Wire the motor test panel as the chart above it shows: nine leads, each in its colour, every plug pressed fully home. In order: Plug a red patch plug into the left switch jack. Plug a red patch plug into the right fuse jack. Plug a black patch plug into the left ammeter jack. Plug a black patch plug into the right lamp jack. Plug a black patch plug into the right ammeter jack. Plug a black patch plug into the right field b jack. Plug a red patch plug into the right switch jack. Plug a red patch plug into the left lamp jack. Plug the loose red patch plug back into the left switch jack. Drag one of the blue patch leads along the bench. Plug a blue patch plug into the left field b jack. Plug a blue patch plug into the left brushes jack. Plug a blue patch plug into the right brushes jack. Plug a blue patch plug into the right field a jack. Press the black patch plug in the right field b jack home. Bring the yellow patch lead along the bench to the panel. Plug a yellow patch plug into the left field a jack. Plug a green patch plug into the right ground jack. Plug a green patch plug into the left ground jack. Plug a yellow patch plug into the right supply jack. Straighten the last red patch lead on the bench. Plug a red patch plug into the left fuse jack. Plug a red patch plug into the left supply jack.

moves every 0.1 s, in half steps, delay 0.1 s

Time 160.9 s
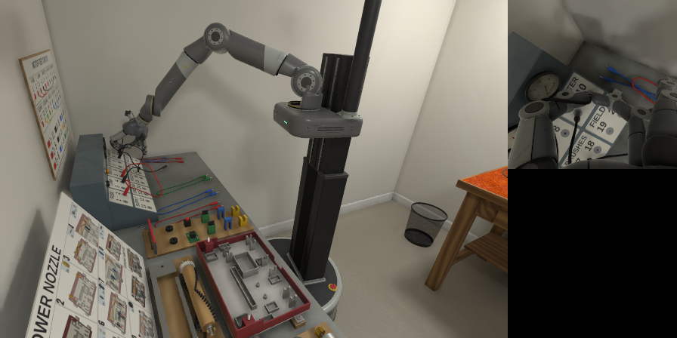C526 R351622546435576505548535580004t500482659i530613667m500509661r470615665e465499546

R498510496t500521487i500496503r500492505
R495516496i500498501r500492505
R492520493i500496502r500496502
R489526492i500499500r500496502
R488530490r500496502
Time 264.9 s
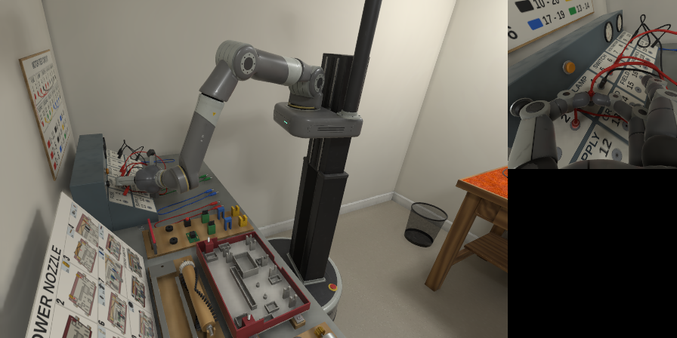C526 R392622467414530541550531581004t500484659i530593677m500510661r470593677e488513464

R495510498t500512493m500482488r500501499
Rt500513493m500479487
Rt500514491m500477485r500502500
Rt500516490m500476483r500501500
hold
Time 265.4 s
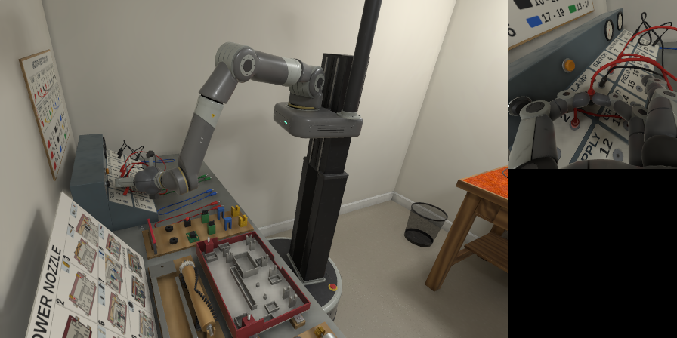C526 R391623467414530541550531581004t500483659i530594677m500510661r470594676e488514464

Rt500518488m500472480
R498508501t500519487m500471478
R499510503
R499514503
R496516502
R496516502
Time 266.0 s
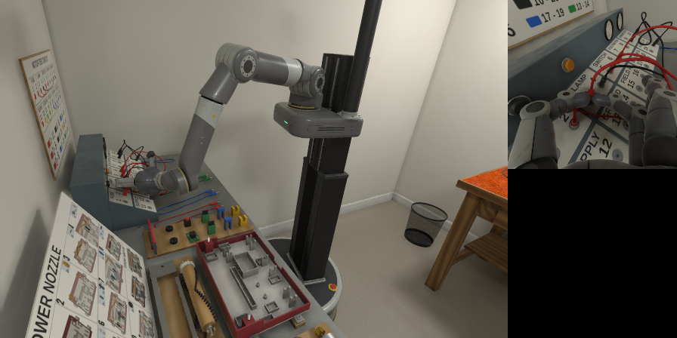C526 R391623467414530541549532581004t500483659i530594677m500510661r470594676e488515463

R496516502
hold
hold
hold
hold
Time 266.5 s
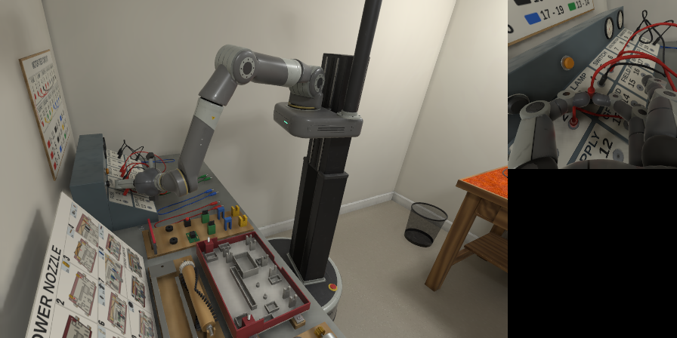C526 R391624467414530541550531581004t500483659i530594677m500510661r470594676e488516463

hold
hold
R499506503
R498504505
R498506505
hold
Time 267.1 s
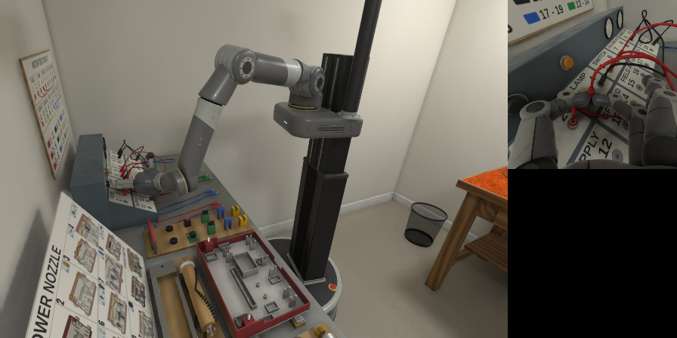C526 R391625467414530541550531581004t500483659i530594677m500510661r470594676e487516464

R496510502
hold
R496512500
hold
hold
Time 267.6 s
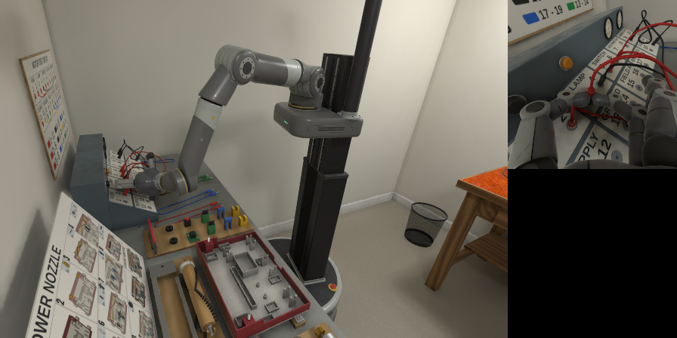C526 R391625467414530541550531581004t500483659i530594677m500510661r470594676e487516464

R499504503e494500505
R505498504
R512488501
R519480493
R519478488t500517489i500499500m500474482r500499501
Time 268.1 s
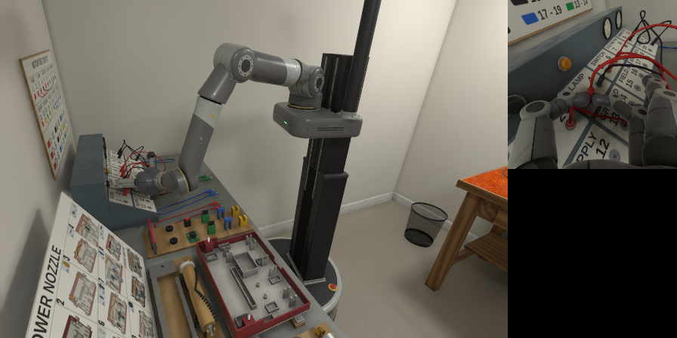C526 R392624468414531541550531581004t500483659i530594677m500510661r470594676e487514464

R517484489t500514491i500497501m500479487r500497501
R512492492t500516490i500499500m500478486r500498501
Rt500518488m500476483r500499500
Rt500520487i500502499m500473481r500502499
Rt500522485m500471479
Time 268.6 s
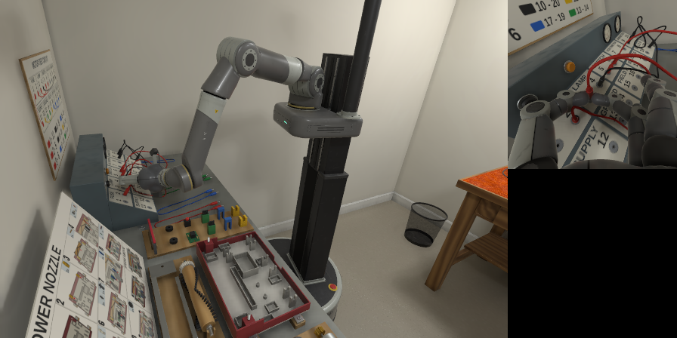C526 R395620466414530541550531581003t500483660i530592677m500509661r470592677e489511463

R504500498
hold
Rt500523484m500471479
R507492501t500521486m500474482
R516474505t500518488m500477485
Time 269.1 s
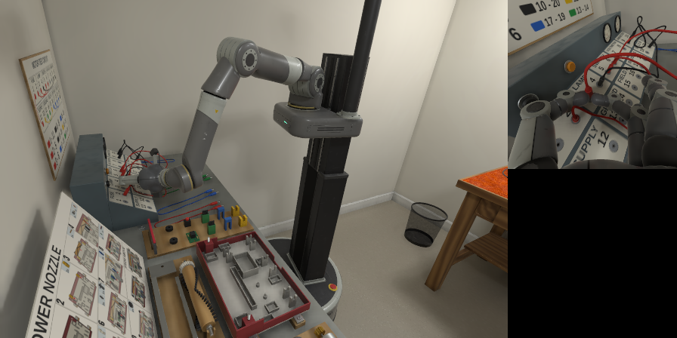C526 R395620466414530541550531581002t500482661i530594676m500508660r470594677e489510463

R528458515499496498500t500517489m500479487
R545456531495490491500t500516489m500481488
R558456547492486484500t500513491i500499500m500485491
R562446556491484482500t500511493m500488494r500499500
R565442561490484480500m500487493e519382573
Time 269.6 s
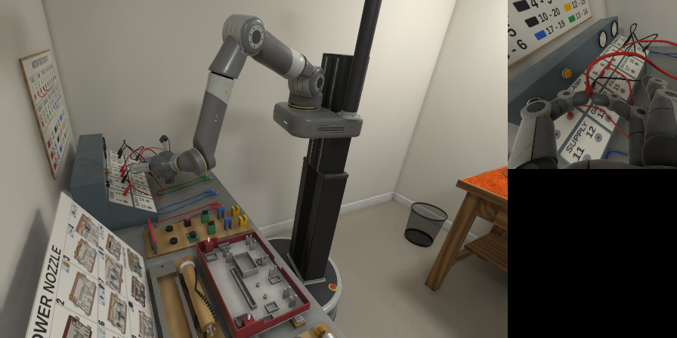C526 R405611472414537534546531583003t500483661i530594676m500508661r470594677e493492467

R567450565490484476500t500512492i500501500m500486492r500501500
R564466564488486472500m500485490
R556486557486488469500t500513492m500484490
R545502549487490466500
R534516541489490465500
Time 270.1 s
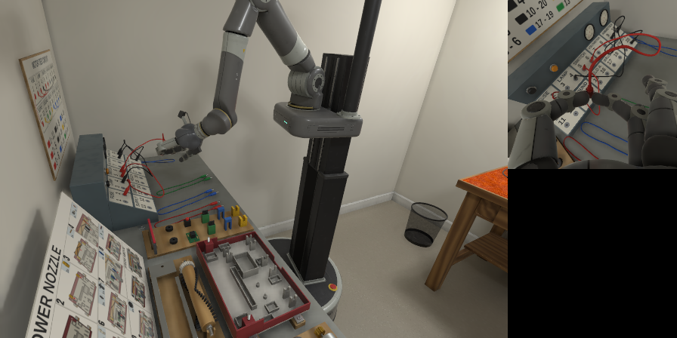C526 R423600488421559516541531586003t500483661i530594676m500509662r470595676e499464490

R528524533489492465500
R521528528488494463500
R514532522488494463500
R510534520488494463500
R509534518487496462500
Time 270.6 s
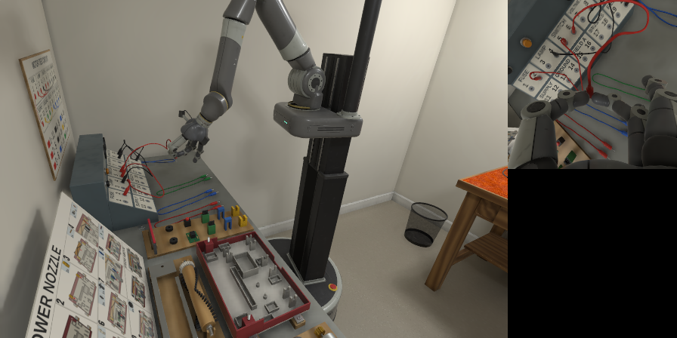C526 R431607496444583504544526586003t500483661i530594676m500509662r470595676e498456507

R507534514488498463500
R505534513488498463500
R504536512488498463500
R501536511488498463500
R501538511490500463500t500512493m500485491
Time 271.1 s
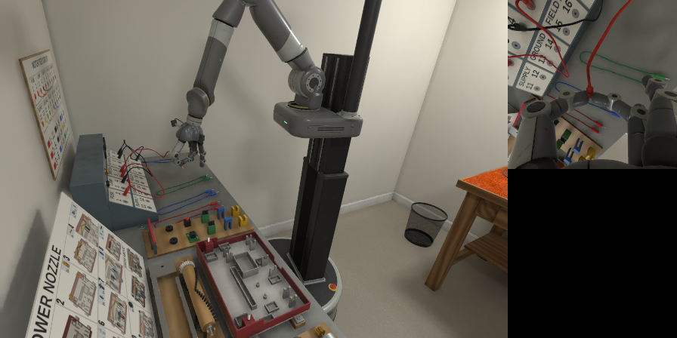C526 R434617500475597493550519585003t500483661i530594676m500509662r470595676e492461511

R503538510491500464500t500512492m500484490
R502540508491500464500
R500540509493500463500
R499542507493502463500e446570509
R501544506493502463500
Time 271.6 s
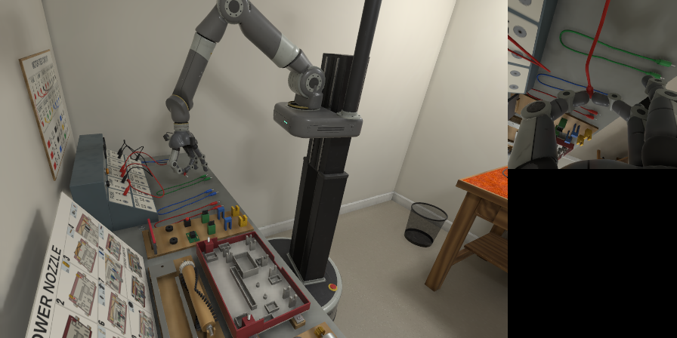C526 R436628502510598484555508583003t500483661i530594676m500509662r470595676e479475509

R501544506493502465500
R498544505495504464500
R497546504495504464500
R499542503496504466500
R501534502496504471500
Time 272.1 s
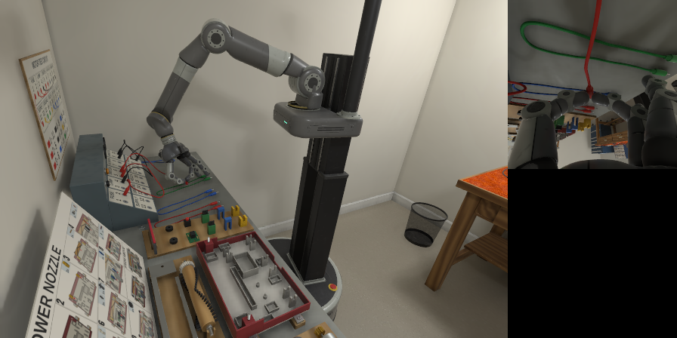C526 R436640503542588479557492582003t500483661i530594676m500509662r470595676e465500512

R500526500498502479500
R500522500
R500518500t500510494m500487492r500499500
R502514499t500508495m500491495
R502512499t500509494m500490494
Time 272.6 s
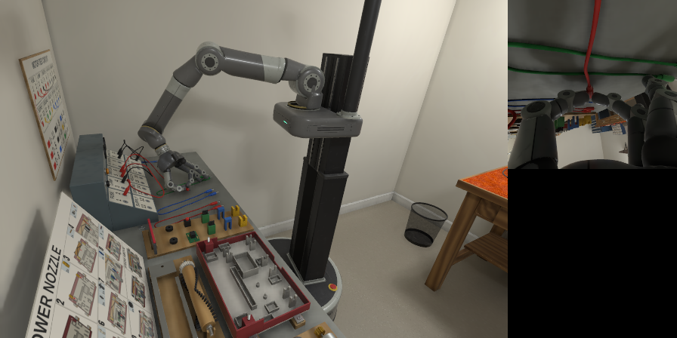C526 R436647504556580477557483581003t500483661i530595676m500509662r470594677e461516514

Rt500510494m500489494r500501500
Rt500511493m500487492
R502504504i500498501m500486492
Rt500512492m500485490
Rt500511492i500501500m500486491r500501499
Rt500506494i500511495m500494494r500512494
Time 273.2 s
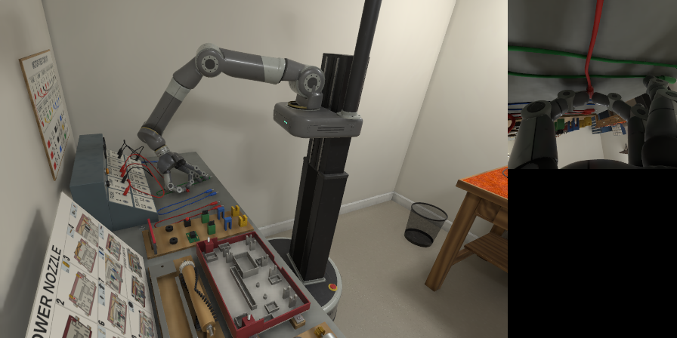C526 R436648504556580479556482581003t500483661i530596676m500509662r470595677e461517513

Rt500498497i500517491m500505497r500521487
Rt500494499i500524484m500511499r500522486
Rt500494499i500522483m500511499r500519487
Ri500515488m500509501
Rt500498499i500507494m500503500r500507494
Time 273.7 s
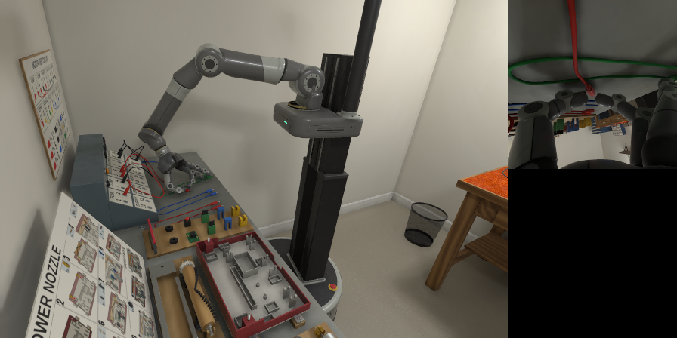C526 R436649504556580478557483581015t500479659i530619662m500517660r470617663e461517514

Ri500501499
R500496500
R500484500
R499472498
R496464493
